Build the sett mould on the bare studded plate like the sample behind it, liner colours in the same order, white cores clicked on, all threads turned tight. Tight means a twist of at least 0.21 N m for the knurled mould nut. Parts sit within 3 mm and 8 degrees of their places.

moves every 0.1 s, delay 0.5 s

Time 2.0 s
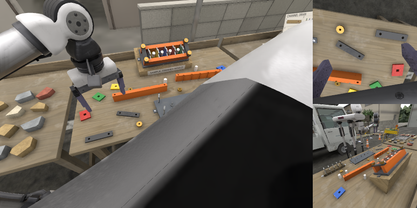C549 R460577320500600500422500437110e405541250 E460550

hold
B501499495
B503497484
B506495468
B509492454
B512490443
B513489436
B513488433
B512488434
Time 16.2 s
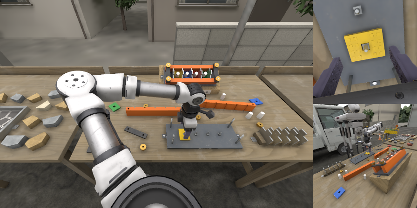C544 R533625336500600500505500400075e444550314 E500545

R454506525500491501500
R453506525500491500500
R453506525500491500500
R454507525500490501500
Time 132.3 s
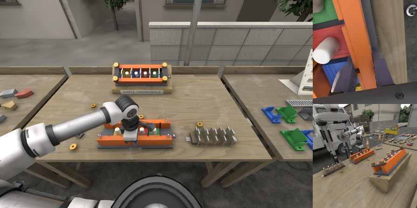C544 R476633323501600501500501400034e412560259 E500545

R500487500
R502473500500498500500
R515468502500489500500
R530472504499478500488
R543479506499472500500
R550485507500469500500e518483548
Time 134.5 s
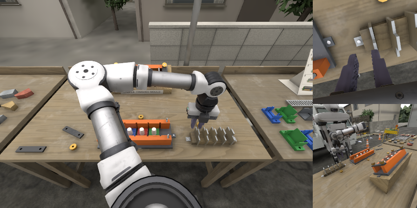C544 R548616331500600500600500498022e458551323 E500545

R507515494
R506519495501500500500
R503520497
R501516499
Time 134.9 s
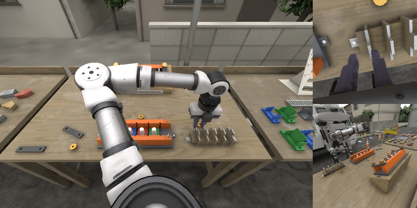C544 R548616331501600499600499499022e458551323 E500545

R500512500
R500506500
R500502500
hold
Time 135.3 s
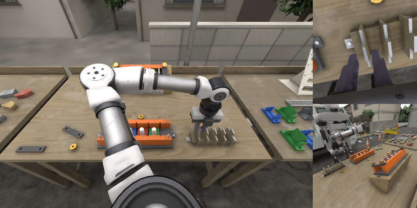C544 R550623329500600500600500499022e460553325 E500545

R500500500500500500478
hold
hold
hold
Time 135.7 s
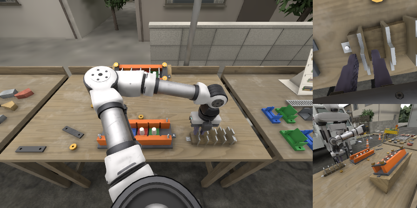C544 R551627329500600500600500499022e460555326 E500545

hold
hold
hold
hold
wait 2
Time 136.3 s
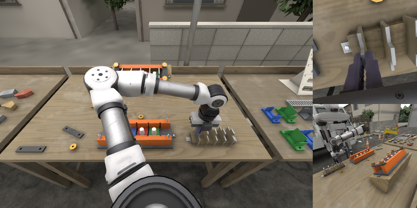C544 R551627328500600500600500499005e461555326 E500545

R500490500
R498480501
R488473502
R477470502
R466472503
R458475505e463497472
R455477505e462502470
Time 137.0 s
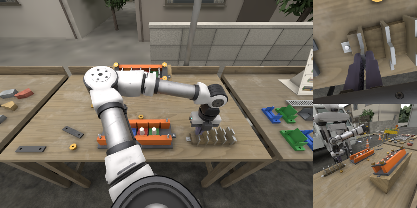C544 R551624328501600500600499499005e460553325 E500545

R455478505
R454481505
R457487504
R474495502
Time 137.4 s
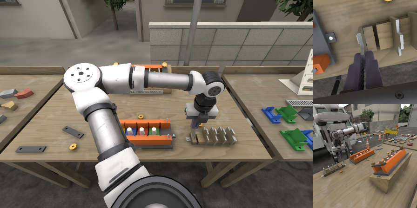C544 R539612330501600500600499499005e447549315 E500545

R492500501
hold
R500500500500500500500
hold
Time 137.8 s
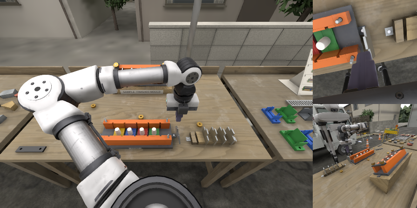C544 R519603332501600500600499499000e432550301 E500545

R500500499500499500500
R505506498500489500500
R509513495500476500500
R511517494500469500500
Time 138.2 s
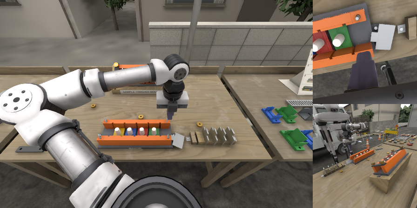C544 R515603333501600500600499499000e430551299 E500545

R512517494500467500500
R512518493500467500500e507505511
R511518494500467500500e505512513
R509519495500466500500e507504510
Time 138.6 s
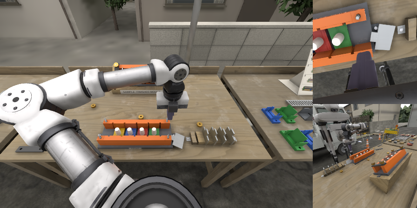C544 R516605332501600500599499511000e431549299 E500545

R507519495500466500540
R505520496500468500540
R503520498500470500540
R502514500500480500540
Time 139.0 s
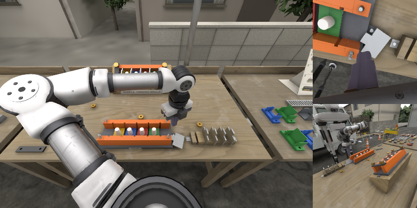C544 R521612329500600500583500556000e434549303 E500545

R501505500500492500540
R500500500500499500540
R500499500500501500540
R500500500500500500529
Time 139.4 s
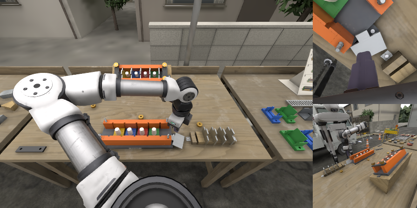C544 R524621327500600500546500589010e437547306 E500545

hold
hold
R507508497
R514517495
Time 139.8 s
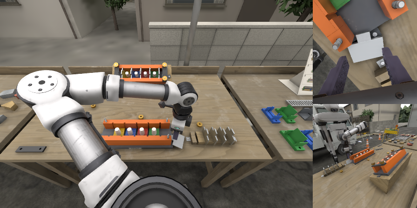C544 R524623327500600500535500594068e438547306 E500545

R513526496
R507531498500500499500
R502527499
R500519500
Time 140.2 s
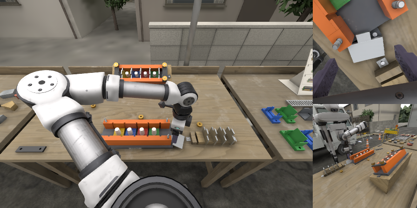C544 R525624327500600500534500594090e439547307 E500545

R500510500
hold
hold
hold
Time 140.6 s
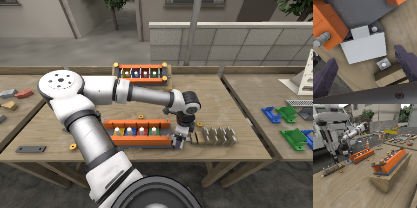C544 R529635326500600500534500594090e443552313 E500545

R500501500
R500503500
R500504500
R500504500
